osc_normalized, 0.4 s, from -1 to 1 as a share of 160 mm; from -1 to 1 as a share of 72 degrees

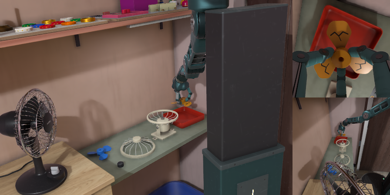R 693 -180 914, 22 -17 -96, -97 -17 -19, 31, tips 0 -24 151, 21 12 152, -21 12 151. Base. Camera -799 524 1549, 89 -29 -34, -33 -94 -9

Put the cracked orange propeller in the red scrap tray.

[-0.001, -0.002, -0.034, 0.000, 0.000, 0.000, 0.77, 0.000, 0.000, 0.000, 0.000, 0.000, 0.000, 0.000, 0.000, 0.000, 0.000, 0.000, 0.000]
